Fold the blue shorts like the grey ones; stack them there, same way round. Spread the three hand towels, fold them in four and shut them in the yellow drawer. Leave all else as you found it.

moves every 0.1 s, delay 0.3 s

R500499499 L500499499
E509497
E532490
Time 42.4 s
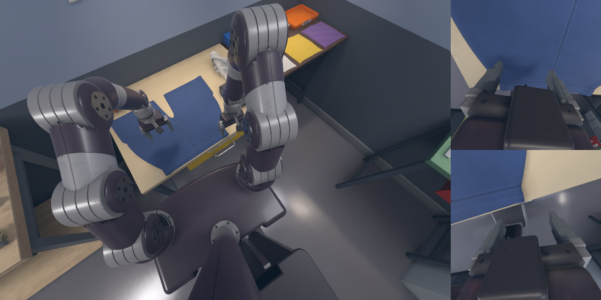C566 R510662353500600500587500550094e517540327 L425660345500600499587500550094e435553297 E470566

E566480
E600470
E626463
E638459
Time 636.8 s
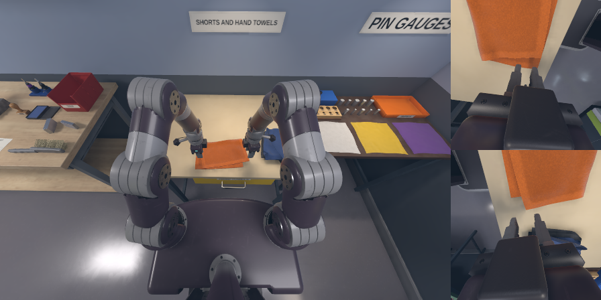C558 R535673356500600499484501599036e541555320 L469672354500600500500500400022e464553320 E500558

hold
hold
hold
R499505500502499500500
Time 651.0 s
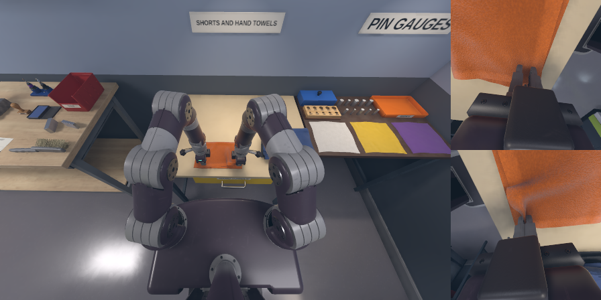C558 R523693350500600500500500600004e530570327 L471693353500600500500500400017e467569331 E500558

L493500500
L496499499
hold
hold
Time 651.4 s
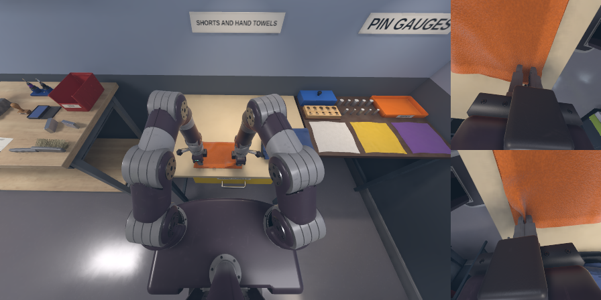C558 R523693350500600500500500600004e530570327 L467693353501600500500500400017e464569331 E500558

R501497499500500500515 L500497499
R501495499500500500518 L500493499501500501503
R500496494 L500490500
R500498488 L501488500500500501507
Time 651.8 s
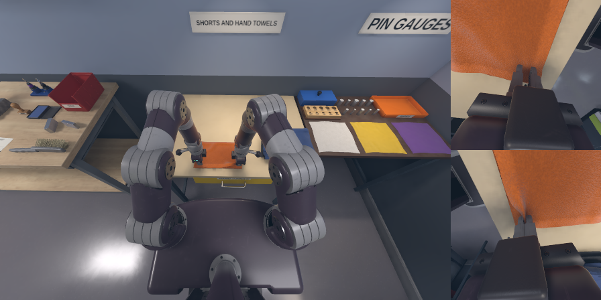C558 R523693350500600500500500600004e530570327 L466693353500600500500500400017e463569331 E500558

R500499484 L501488501500497500500
R500499483 L502487503500494500504
R501499486 L502488503500493500500
R501498492500500500503 L503489503500493500500
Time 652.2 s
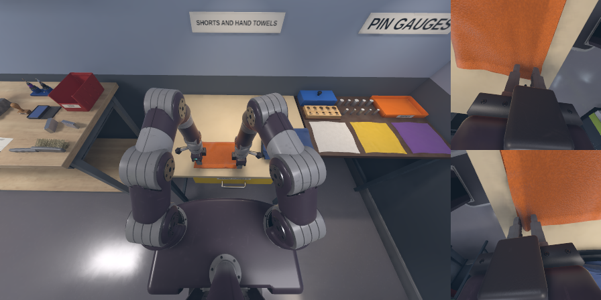C558 R523692347500600500500500600022e530568326 L466689353499600500501500400027e464566329 E500558

R502495496 L503490503500493500500
R502492498500501500505 L502491503500494500503
R502489499 L502492502500494500500
R502486500500501500500 L502493502500494500500
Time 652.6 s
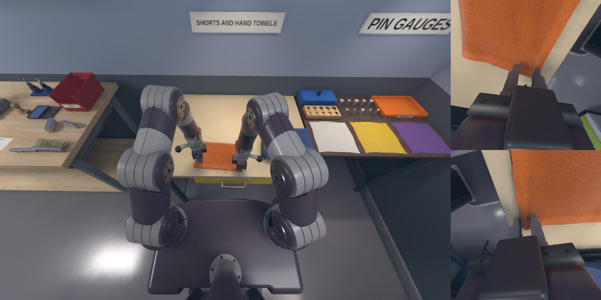C558 R523691343500600500500500600026e529567324 L467684355499600500511500401031e464563328 E500558

R502483500500501500500 L502494503500494500500
R502481501500502500503 L501494502500495500503
R502482501 L501496501500495500500
R502486500 L501497500500496500500
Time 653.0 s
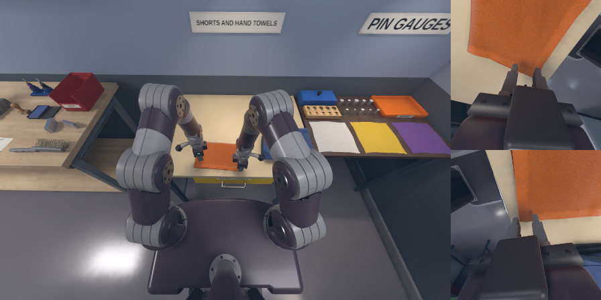C558 R524687343500600500502500600027e530563322 L468681356499600500519500402034e464561326 E500558

R501492500
L500499500
hold
hold
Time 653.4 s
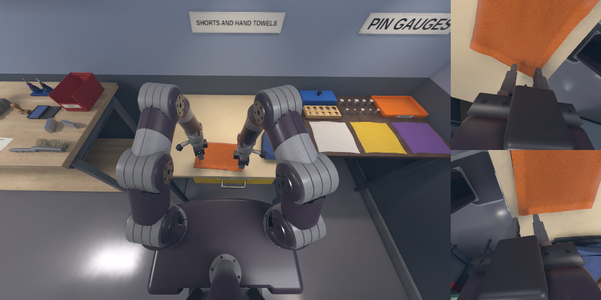C558 R525680344500600501503499600030e532558319 L468680357499600500526500403037e464560326 E500558

R506493504500504500500 L502497500500497500500
R513486509500508500500 L504495502500493499500
R521479514500513500500 L507493504500489499500
R526476516500516500503 L509492505500486500500
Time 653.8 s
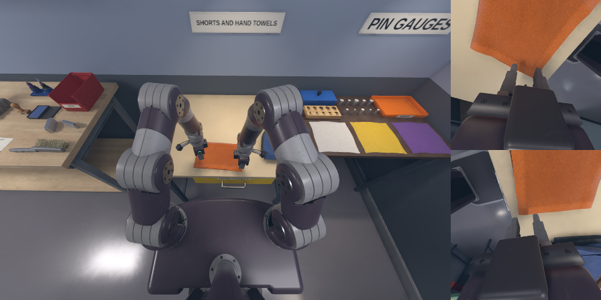C558 R525680344500600500504500600030e532557319 L468680357499600500526500403037e464560326 E500558

R528475517500517500500 L511492506500484500500
R528477516500517499500 L511493506501484499500
R528479515499517499500 L512494505501485499500
R528481515499518499500 L512494505500485499500
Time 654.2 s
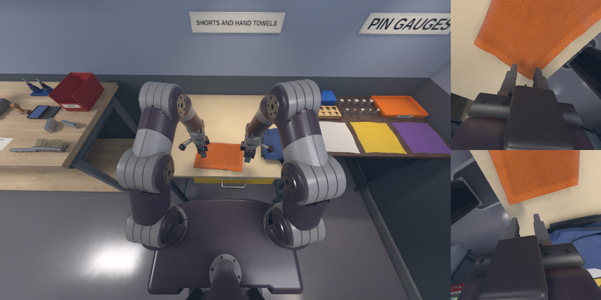C558 R534671350499600500523500597034e539553317 L471677359499600500543500410037e465559325 E500558

R529485514500518500500 L513495504500485500500
R529488512501517500500 L513497504500485500500
R529488511501517500500 L515497504500485500500
R529489511501517499500 L515497504500485499500
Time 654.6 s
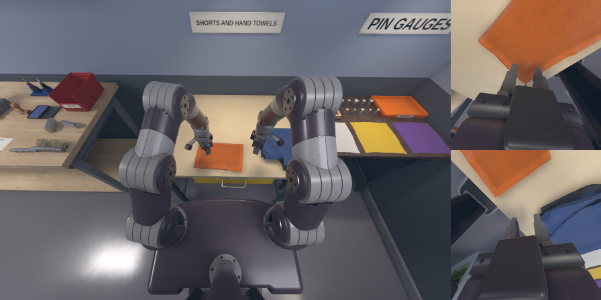C558 R546663357500600499547501588033e546549316 L476675362500600500562500421037e468559325 E500558

R530489511501517499500 L516498503500485499500
R530491510501517500500 L516498503500485499500
R530492509501518500500 L518498502500486500500
R529493508501518500500 L518498502500486500500
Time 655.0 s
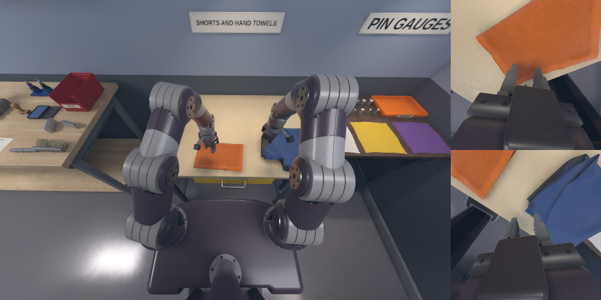C558 R558658362499600501568500574033e553548315 L482674364500600500578500437037e471559325 E500558

R529494507501517500500 L519499502500485500500
R529496506501517500500 L519499502500485499500
R528497506502517499500 L520500502501486500500
R527498505503517498500 L520501501501486501500
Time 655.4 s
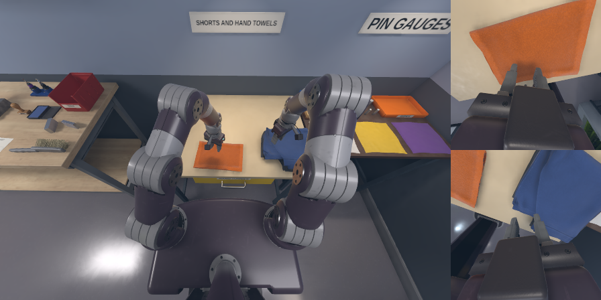C558 R570655366499600502584500554033e559549316 L490674365500600500589500455037e475561325 E500558

R527499504503517498500 L521502500500486502500
R527499503503517499500 L523503500500486502500
R527499502502517499500 L524505500501487502500
R526499502502517498500 L524506499501487502500
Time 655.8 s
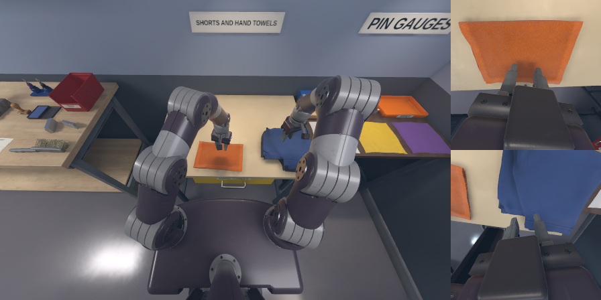C558 R582655368501600505595498531033e565550316 L499674366498600501597502475037e480563325 E500558

R521499501502514498500 L520505499500489502500
R515499501502510499500 L515503499500492501500
R508499499501506499500 L508501499501495500500
hold
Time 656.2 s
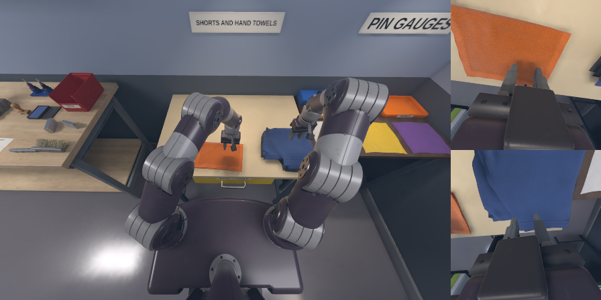C558 R594655370504600507600496507033e570552316 L509677366494600500600506494037e488567325 E500558

L499499499500500500500
R498498499
hold
hold
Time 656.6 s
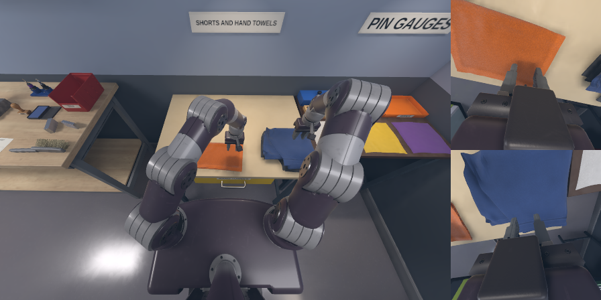C558 R597655370505600508600495500033e572553316 L512677366493600501600507500037e491570324 E500558

hold
R498499499 L498499499
L497499499
hold
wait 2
